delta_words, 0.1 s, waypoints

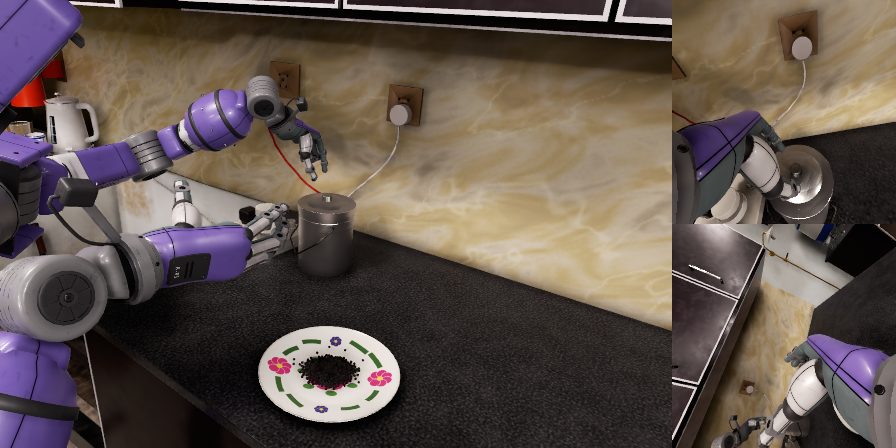R -111 208 531, 3 -13 99, 97 24 1, 96, tips 15 -12 123, 21 106 124, 4 106 125, -13 107 122. L -24 346 1106, 35 93 -12, -37 2 -93, 30, tips 15 -15 124, 15 -78 125, 6 -43 74, -10 -41 65. Camera 599, 2 40 92, 100 -5 0

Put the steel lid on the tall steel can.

R right 0 L left 26 up 25 near 14 cw 1 tipright 1t500500500i501499500m500500500r500501500
